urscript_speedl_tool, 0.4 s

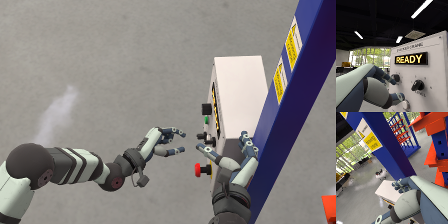R 120 834 448, -44 20 87, 88 27 39, 81, tips 13 -10 103, 18 89 104, 3 90 105, -11 90 102. L 54 1130 607, 92 36 14, -7 51 -86, 14, tips 13 -21 105, 13 -57 105, 6 -38 57, -8 -36 50. Camera 2193, 2 85 53, 100 -2 0

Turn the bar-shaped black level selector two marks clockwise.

speedl(in_tool([0.000, -0.001, 0.001, 0.00, 0.00, 0.00]), a=5) # right
rq_move(0) # right
set_thumb([0.000, 0.000, 0.000]) # right
set_index([0.000, 0.000, 0.000]) # right
set_middle([0.000, 0.000, 0.000]) # right
set_ring([0.000, 0.000, 0.000]) # right
speedl(in_tool([-0.049, 0.012, -0.131, 0.00, 0.00, 0.00]), a=5) # left
rq_move(132) # left
set_thumb([0.000, 0.036, 0.000]) # left
set_index([0.000, -0.035, 0.000]) # left
set_middle([0.000, 0.000, 0.007]) # left
set_ring([0.000, 0.003, 0.011]) # left
